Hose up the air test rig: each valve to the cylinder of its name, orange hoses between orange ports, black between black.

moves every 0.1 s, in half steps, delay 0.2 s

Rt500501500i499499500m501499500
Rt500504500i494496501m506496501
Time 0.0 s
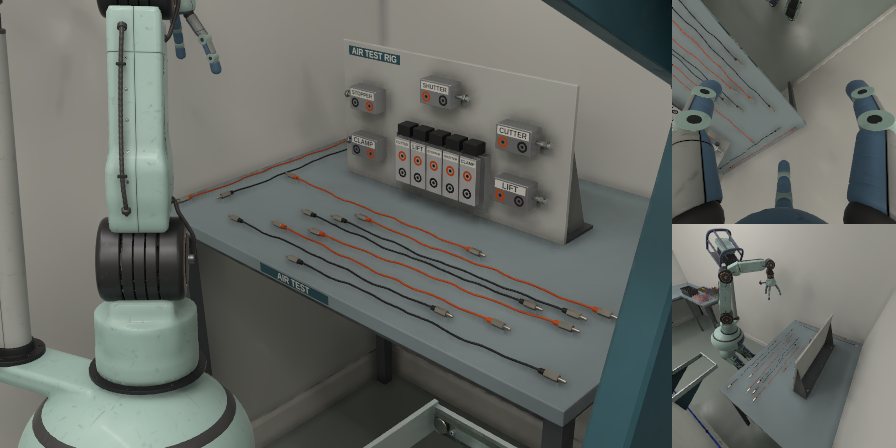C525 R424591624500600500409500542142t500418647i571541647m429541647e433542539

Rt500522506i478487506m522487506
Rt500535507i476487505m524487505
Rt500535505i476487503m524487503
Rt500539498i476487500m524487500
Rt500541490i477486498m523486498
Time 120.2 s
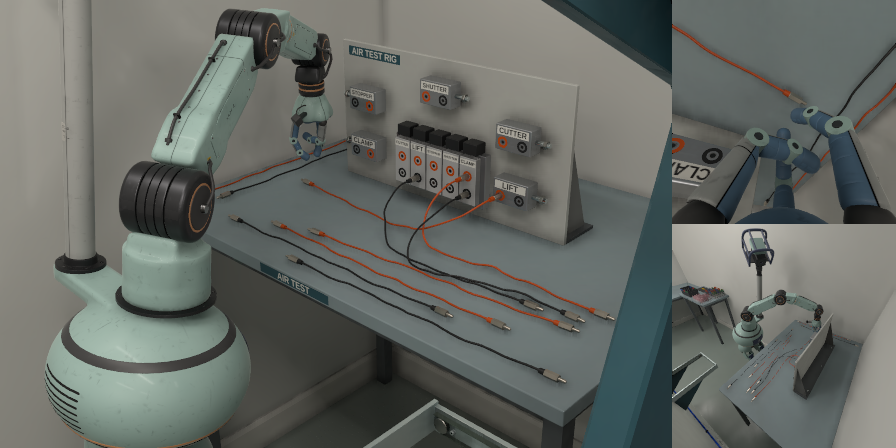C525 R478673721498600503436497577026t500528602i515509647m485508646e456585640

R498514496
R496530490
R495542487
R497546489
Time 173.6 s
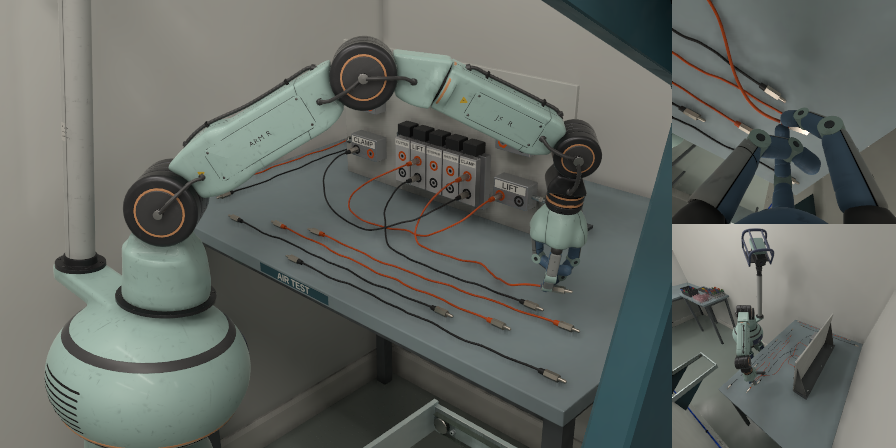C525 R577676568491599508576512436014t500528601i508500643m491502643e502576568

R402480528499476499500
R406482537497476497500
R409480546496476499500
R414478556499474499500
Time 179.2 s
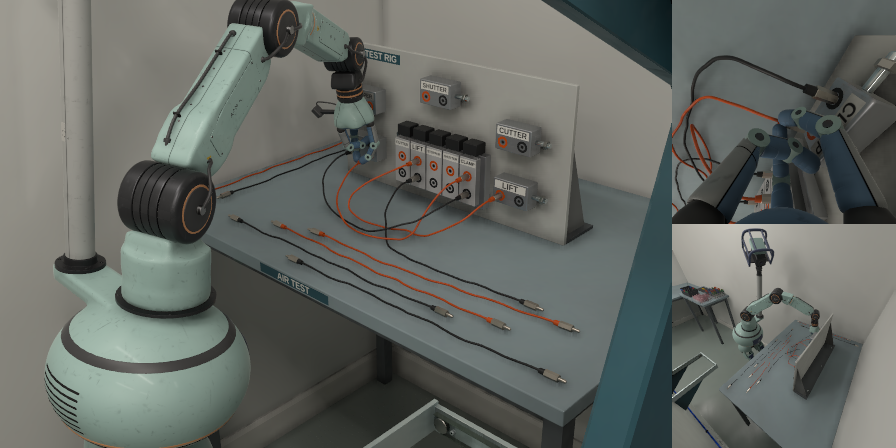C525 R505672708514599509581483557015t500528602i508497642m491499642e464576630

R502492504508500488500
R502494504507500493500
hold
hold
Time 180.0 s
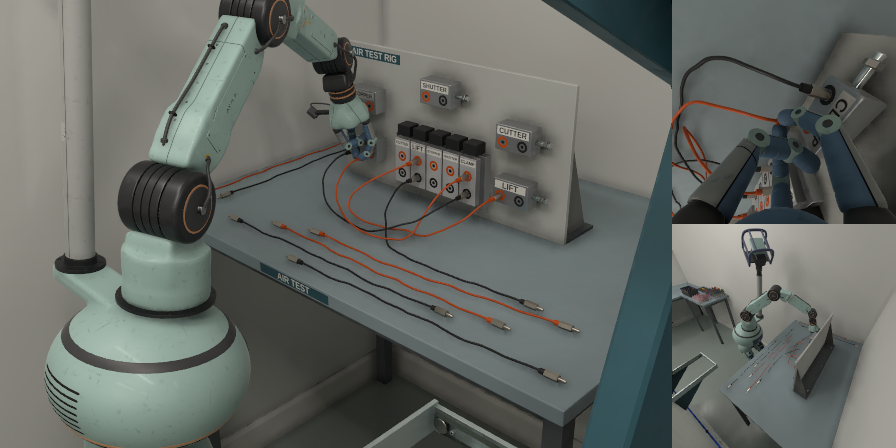C525 R505670709523596516579472555015t500528602i508496642m491499642e461572627

R504500507514498483500
R506500508511498486500
R507498510507500490500
R510498512506500494500t500500498
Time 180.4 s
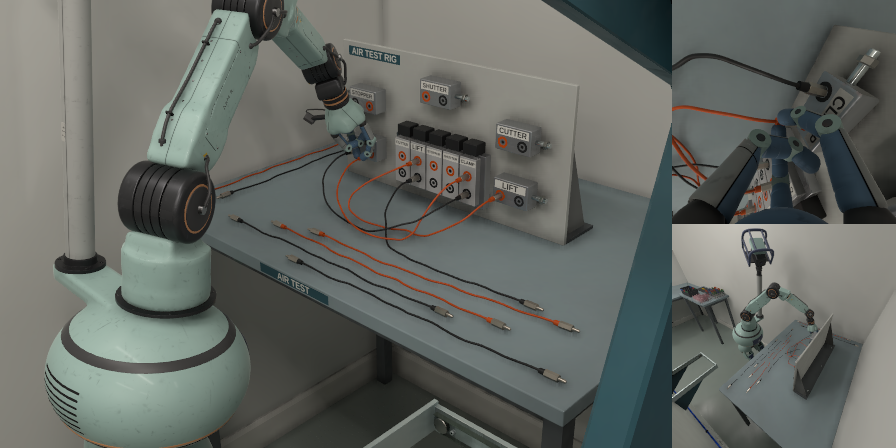C525 R506670709534591524574459553016t500528602i509495642m490497642e459569625

R512496514504500496500m512505496
Ri489507497m510506497
Ri490509498m510508498
Rt500500501
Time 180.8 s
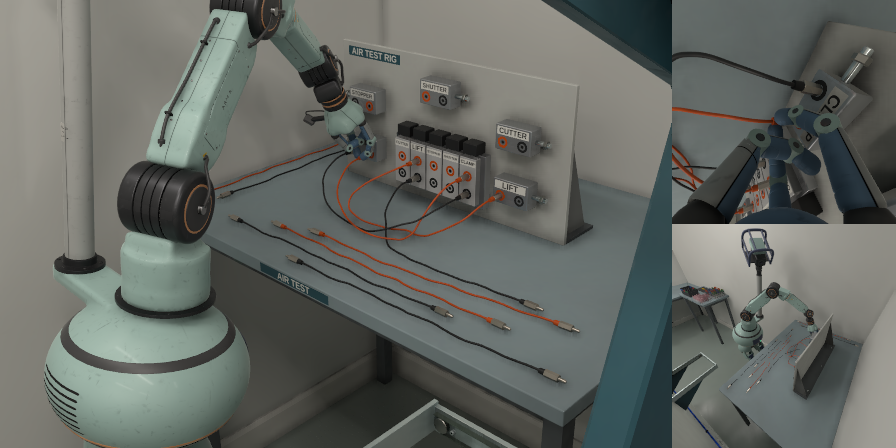C525 R507670710536590525573456552019t500528600i508492640m489494640e458569625

Rt500500502i491510499
hold
R503500506
R499502501501500501500
R497502497499500504500
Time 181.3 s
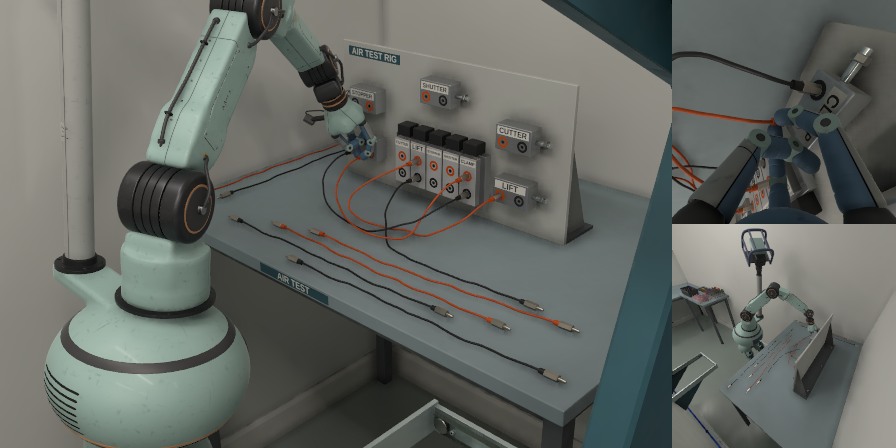C525 R507670710537590525573456552018t500528602i508493640m489495640e458569625

R496500496
R494500494497500503500
R493500493
R496500496500500503500
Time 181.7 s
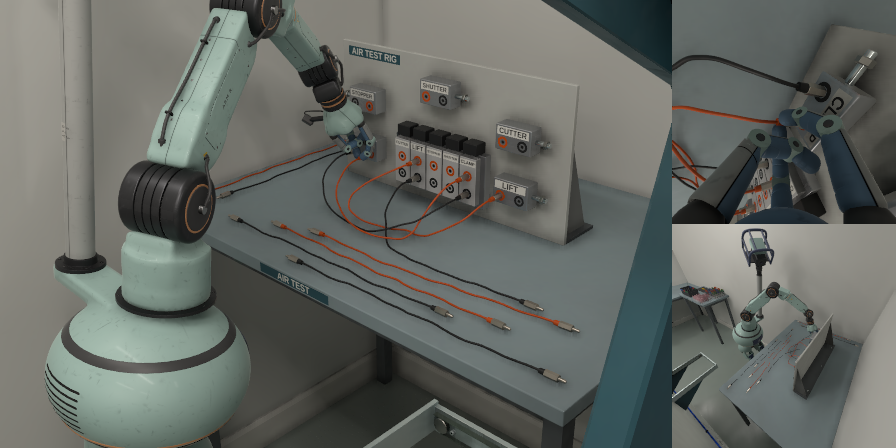C525 R505670709534591524574459552015t500528602i509499643m490501643e458568625

Rm509500496
R499500499500500500500i489500495m509501496
Rm509502497
Rm509502497
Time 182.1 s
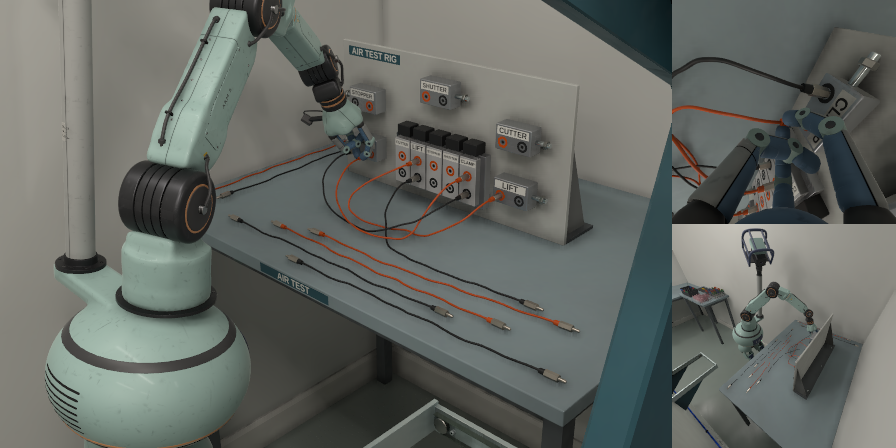C525 R505670708533591524575459553016t500528602i509502644m491504643e458568624

Rt500500498i507504499m493504499
hold
Ri508503499m492503499
Ri509505500m493503500
Ri503503502m498501502
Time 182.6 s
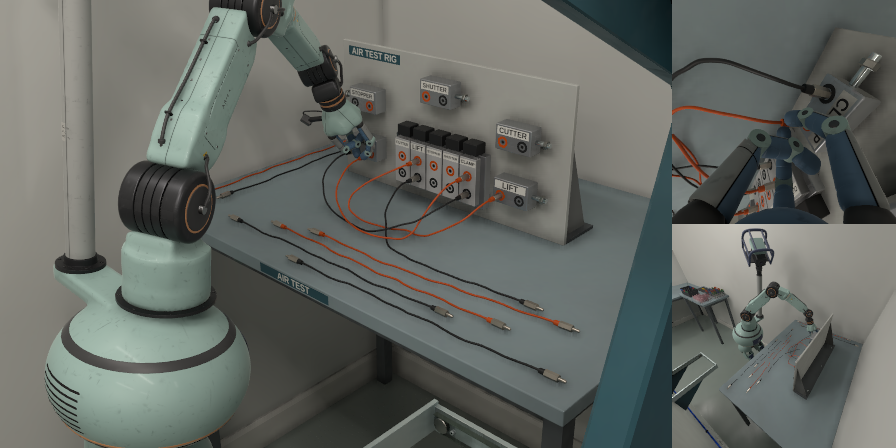C525 R504670708533591524575459553023t500528601i513505643m486508642e458567624

Rt500500501i499502503m502500503
Ri496500502m504499502
Rt500500502i497500502m503499503
Rm501500502
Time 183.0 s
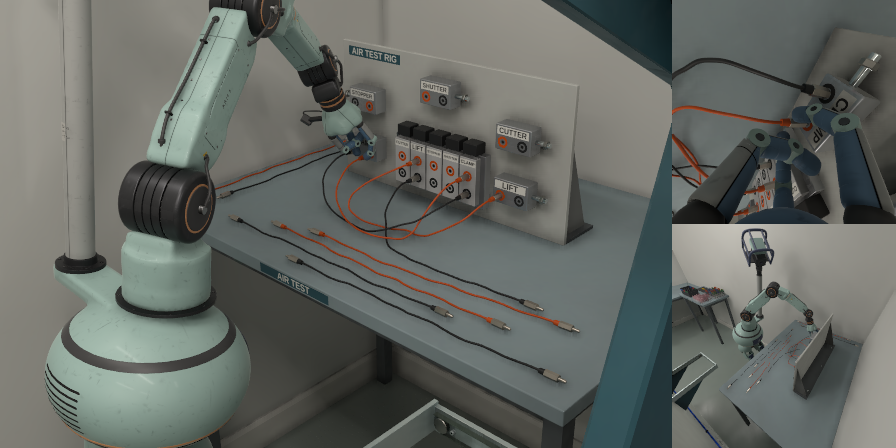C525 R504670708533591524575459553029t500528601i518509645m483509644e458568624

hold
hold
R496502496501492499500
R493506490503482497500
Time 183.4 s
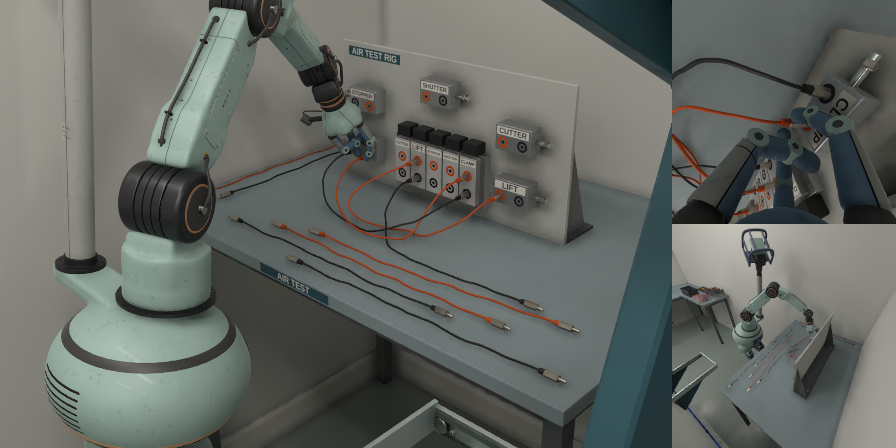C525 R504670708533591524575459553027t500528602i515508647m485509647e458568624

R493508487503480497500
R494506489503482497500
R496502493
R497502497500496500500
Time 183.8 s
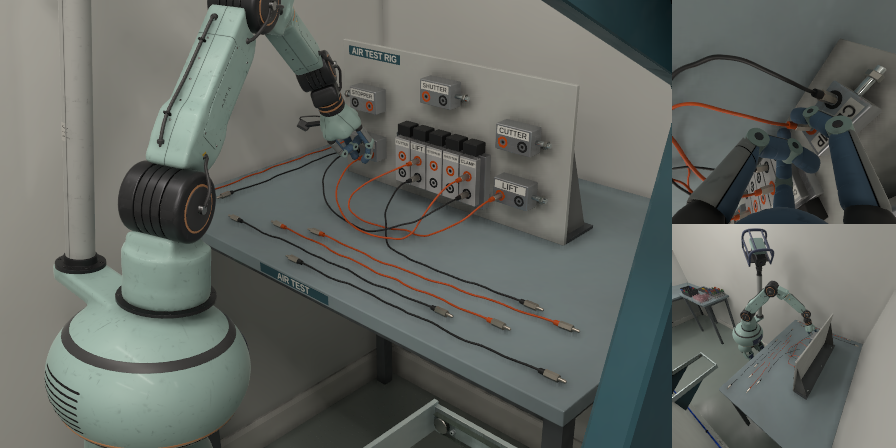C525 R503672706531590530566456561026t500528603i515508647m485509647e458565621

hold
hold
Ri493496500m507496500
Ri486493493m514492493
Ri486492492m514492492
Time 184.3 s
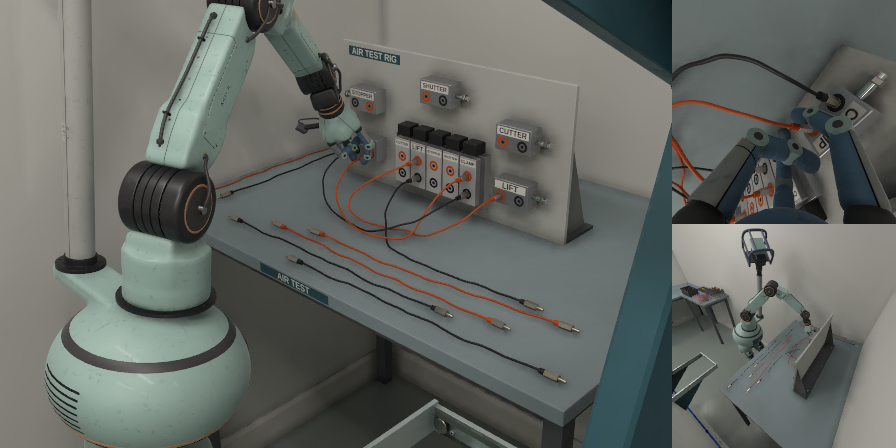C525 R503672706531590531565456562026t500528602i515508647m485509647e458565621

Ri487493492m513493492
Ri486493491m513493491
Ri486494491m514494491
Rt500500497i485496490
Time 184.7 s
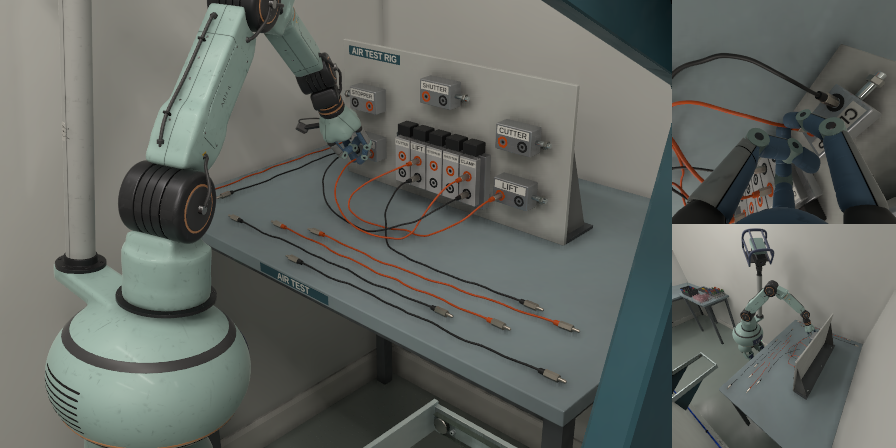C525 R503672706531590531565456562014t500528603i507503643m492503644e458565621

Ri484498490m514495491
Rt500499498i483500490m512496493
Ri482501490
Rm514496491
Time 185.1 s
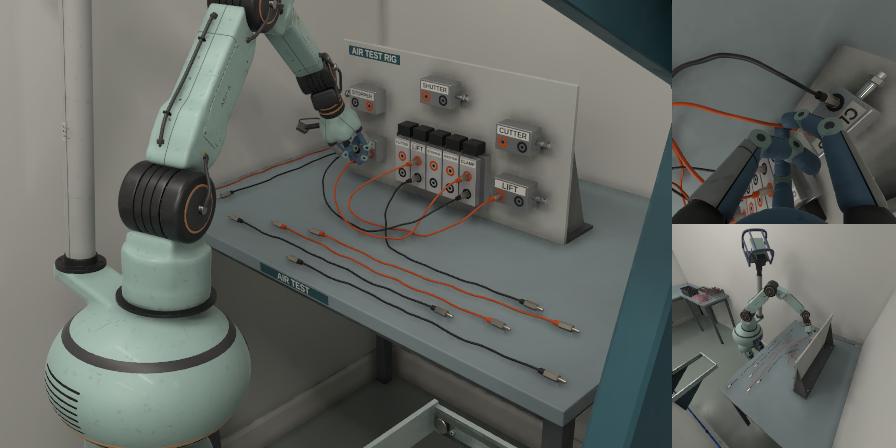C525 R503672706531590531565456562013t500528600i507501643m492502643e458565621

Rt500500501i482501490m516497491
R500498500m517498490
R502498504t500501502m517499491
R504496510m518500490
R510496512
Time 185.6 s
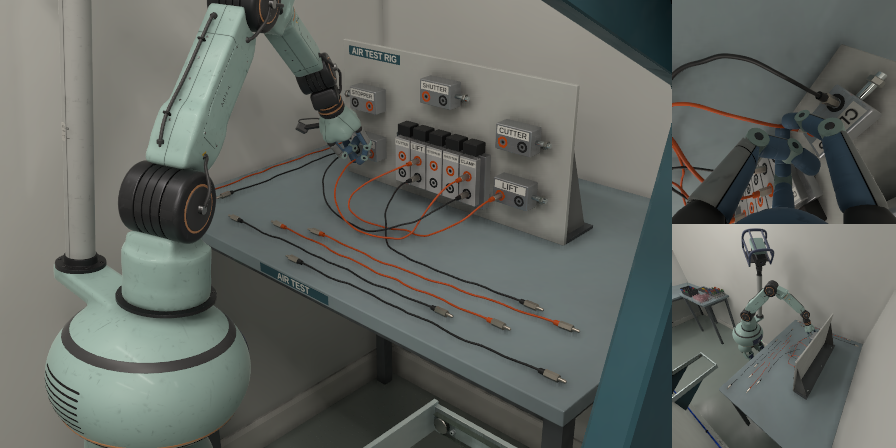C525 R503672706531590531565457563013t500528601i506502642m492503643e458565621

R514498514t500500498
R517500517501500499500m517502492
R519500518i483504492m517504493
R520500519i484506493m516506494
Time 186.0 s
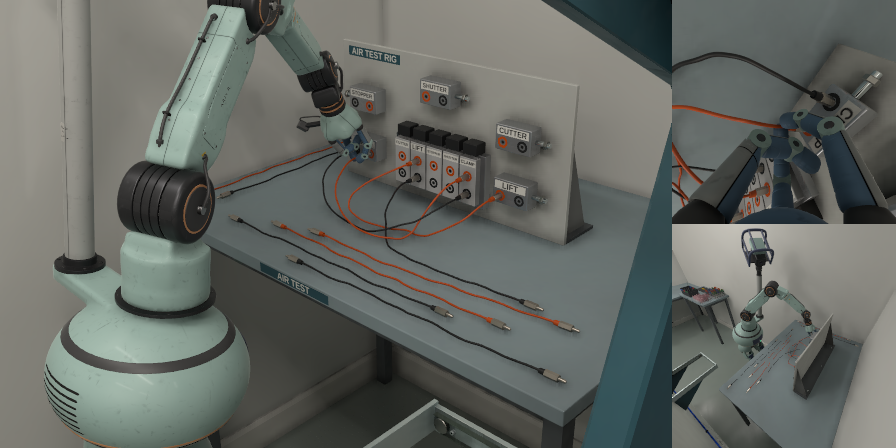C525 R504671708531590530565457563013t500528601i506498641m492499641e459566623

R522500521
R523502522
R523500522
hold
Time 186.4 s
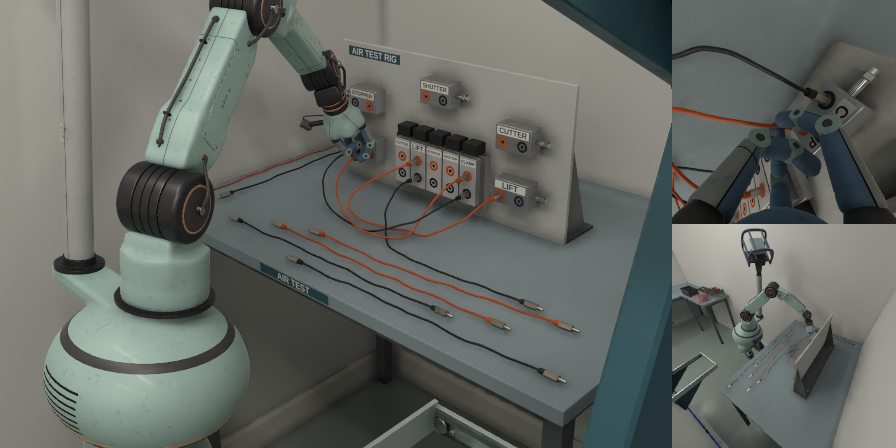C525 R506672709531590530565457563015t500528600i506493639m492494639e460568624

Rt500500503
Rt500500502
Rt500500499i488510497
R516498515i489508498
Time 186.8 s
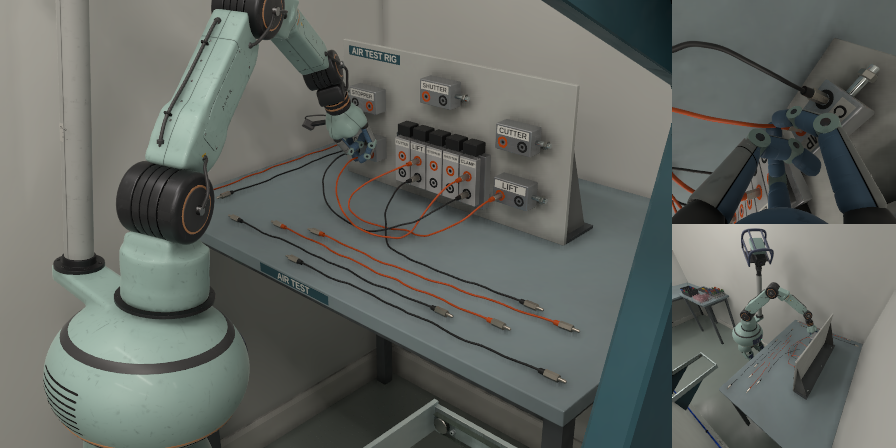C525 R506672710531590530565457563018t500528601i506490637m492491638e460568624

R509498508
R499498499
R493500496
R490498493t500500501
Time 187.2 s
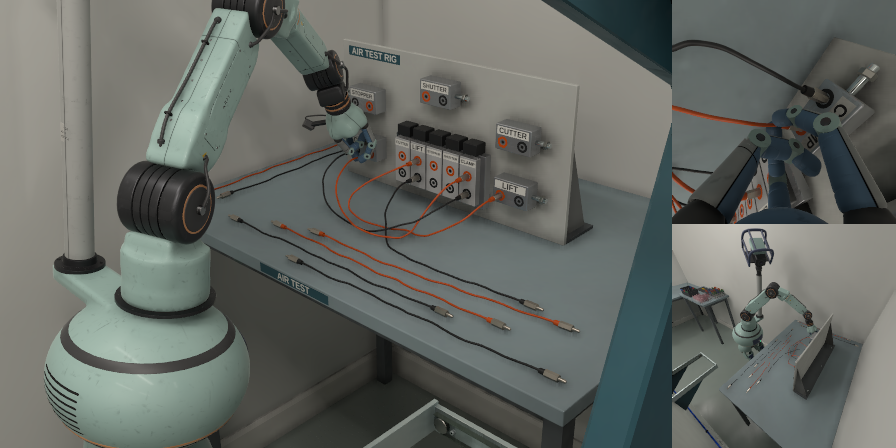C525 R506672709531590530565456563016t500528600i507492639m493493639e459567623

R491498495i488504496m516508494
R493498496t500500502i487502494m517504491
R494498497t500500502i486502494m518502490
Ri485502493m519500489
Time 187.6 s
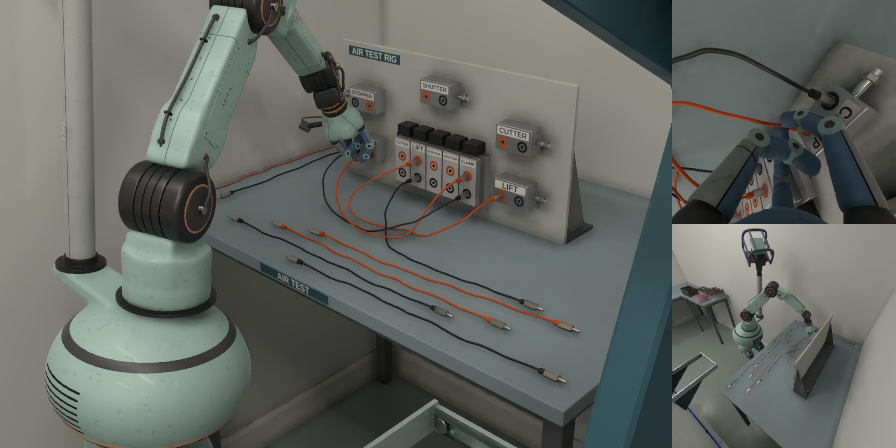C525 R504672708531590531565456562012t500528601i507500642m493501642e458566622

Rt500500498i485502493m520499488
hold
Ri504504501m500502499
Ri507503499m493503499
hold
Rt500500501i507504499m493503499
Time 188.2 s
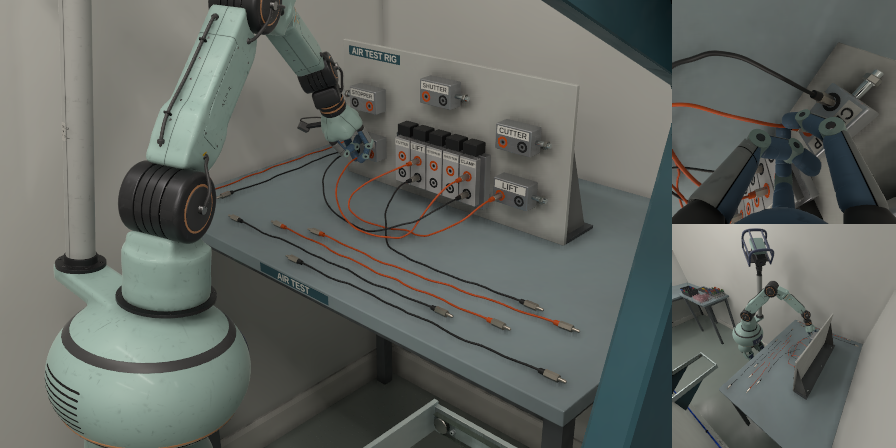C525 R504672707531590531565456562014t500528600i508503642m492504643e458566622

Ri506504502m493505502
Rt500500502i503503504m497503504
Rt500500502i499501503m501501503
Ri498500502m502500502
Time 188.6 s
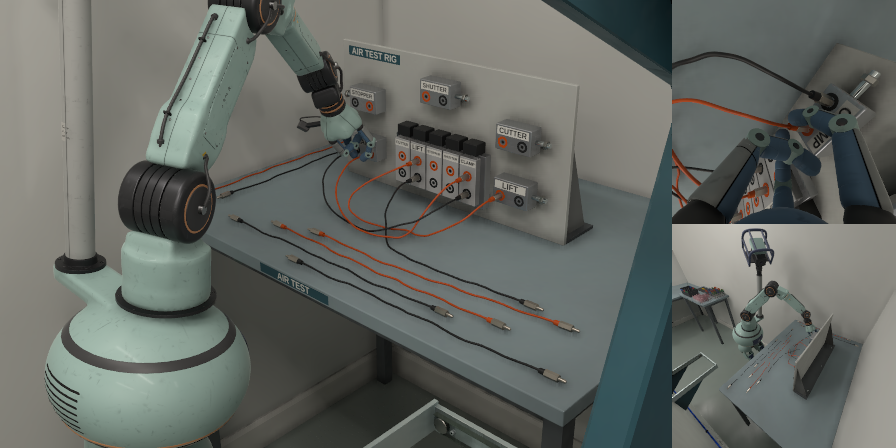C525 R503671708531590531565456562027t500528600i516507642m484508642e458565622

Rt500500499i498500502m502500502
Rt500499497
hold
hold
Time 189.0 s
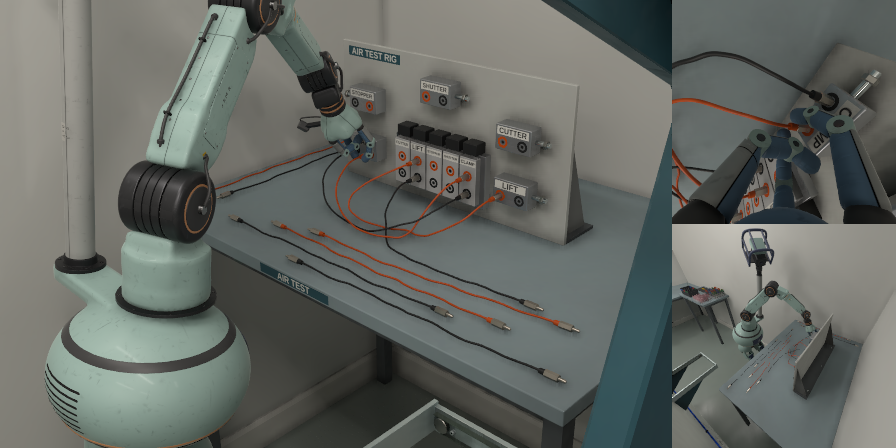C525 R504671708531590531565456562026t500528600i515508646m485509647e458566622

R497486497
R496470493t500500501
R491456486t500501502
R488448478
R489444459t500501502
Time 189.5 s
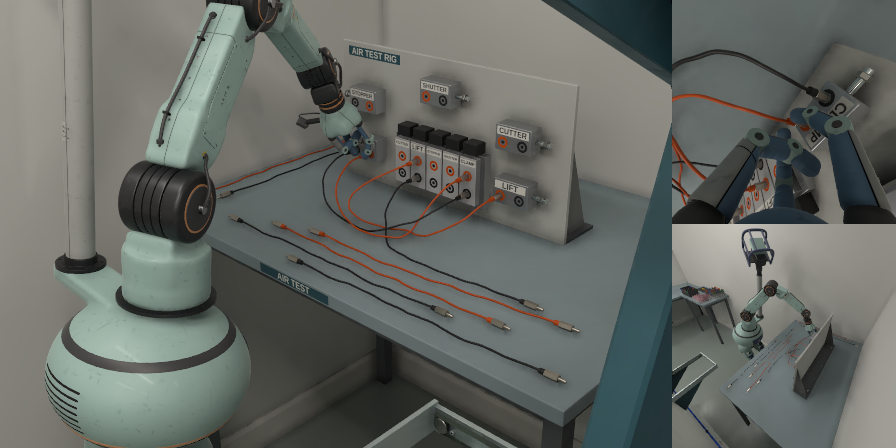C525 R503667706531590531565456562025t500527600i515508647m485509647e457562619

R494446442499502501500
R503454425497510503500t500500501
R514464413496520504500
R523474406494526506500
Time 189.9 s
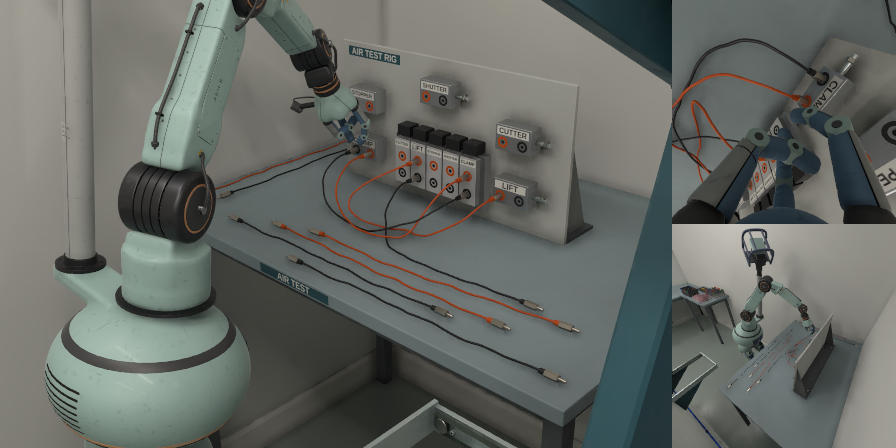C525 R501655696531590530566456561026t500529602i515508647m485509647e453553607

R530484407494530506500
R535490409494532506500
R539494410495534509500
R541498417495534509500
